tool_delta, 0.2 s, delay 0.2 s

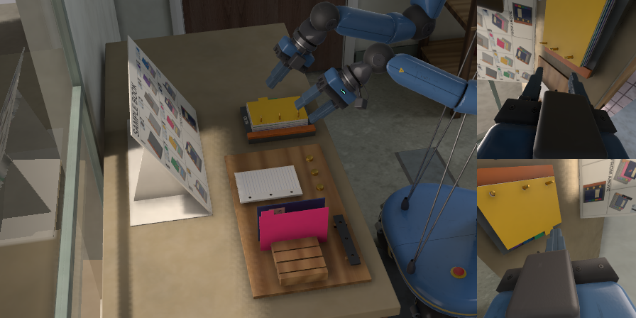R 41 1004 1513, -63 76 -14, -76 -64 -11, 0. L 127 1021 1402, -79 60 -10, 60 80 10, 52. Base. Camera 1109, -3 64 77, 100 5 0

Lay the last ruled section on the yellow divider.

R583510522500500500500 L411475541458500500508 B500500500
